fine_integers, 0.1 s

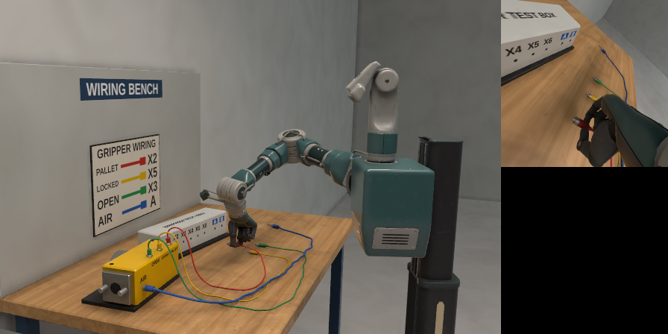R 433 -281 52, 6 13 -99, -35 -93 -15, 0, tips 17 37 105, 19 58 107, 7 45 63, -10 42 57, -22 41 51. Base. Camera 321 1263 575, 5 -99 -16, -100 -5 1
43324,-28108,5245,-29509,5403,-562,0,1700,3656,10492,1856,5792,10719,668,4458,6301,-989,4205,5651,-2180,4136,5118,0,0,0

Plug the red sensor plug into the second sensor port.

47159,-26920,5819,-27869,6262,-1035,0,2122,5895,9049,2389,3481,9059,669,4442,6304,-1076,4274,5576,-2168,4202,5047,5,11,4
